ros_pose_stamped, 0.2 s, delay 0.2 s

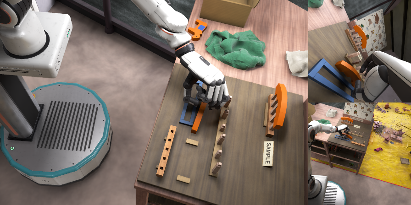R 728 -239 68, 0 -59 -81, 93 -31 22, 17, tips 24 39 154, 24 94 157, 9 62 105, -14 57 94, -31 56 84. Base. Camera 554 -720 838, 1 54 -84, 100 6 5
pose: {position: {x: 0.7285, y: -0.2387, z: 0.0680}, orientation: {x: 0.790, y: 0.530, z: -0.173, w: 0.255}}
gripper: {position: 0.0171}
thumb: {thumb_x: 0.0240, thumb_y: 0.0395, thumb_z: 0.1544}
index: {index_x: 0.0241, index_y: 0.0941, index_z: 0.1566}
middle: {middle_x: 0.0087, middle_y: 0.0616, middle_z: 0.1053}
ring: {ring_x: -0.0138, ring_y: 0.0572, ring_z: 0.0939}
little: {little_x: -0.0305, little_y: 0.0558, little_z: 0.0844}
base: {forward: 0.0000, left: 0.0000, turn_left: 0.000}

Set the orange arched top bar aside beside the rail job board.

pose: {position: {x: 0.7282, y: -0.2386, z: 0.0502}, orientation: {x: 0.790, y: 0.530, z: -0.174, w: 0.254}}
gripper: {position: 0.0096}
thumb: {thumb_x: 0.0240, thumb_y: 0.0435, thumb_z: 0.1544}
index: {index_x: 0.0253, index_y: 0.0870, index_z: 0.1568}
middle: {middle_x: 0.0086, middle_y: 0.0617, middle_z: 0.1054}
ring: {ring_x: -0.0138, ring_y: 0.0573, ring_z: 0.0941}
little: {little_x: -0.0304, little_y: 0.0558, little_z: 0.0842}
base: {forward: 0.0000, left: 0.0002, turn_left: 0.000}
